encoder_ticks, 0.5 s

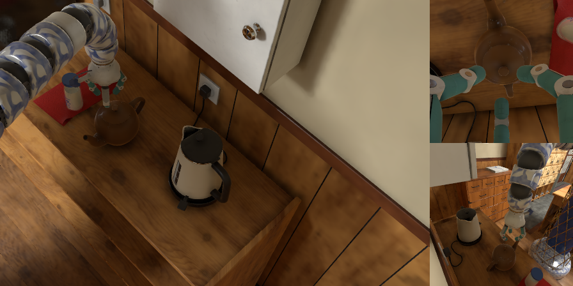R joints 39 32 -30 -4 5 -26 -32, 862 -125 230, -1 0 -100, 61 79 0, 42, tips 0 -29 147, 25 14 147, -25 15 147. Torso joints 776. Camera 328 -906 1459, 44 31 -84, 69 -71 10
2487,2410,1706,2007,2102,1750,1688,42,0,-29,147,25,14,147,-25,15,147,776

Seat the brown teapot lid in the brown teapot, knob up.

done
